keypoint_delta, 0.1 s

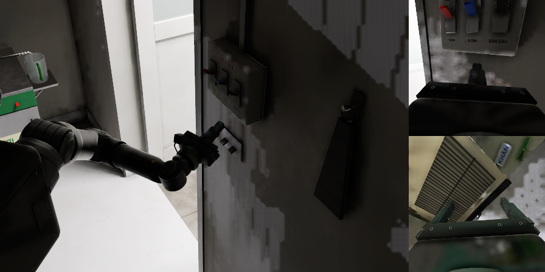R 56 984 235, 0 100 0, -27 0 -96, 110. L 40 817 1108, 63 -25 74, 77 1 -64, 0. Camera 2083, 0 61 79, 100 0 0

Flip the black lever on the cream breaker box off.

R499500500 L498457478489486504488486503
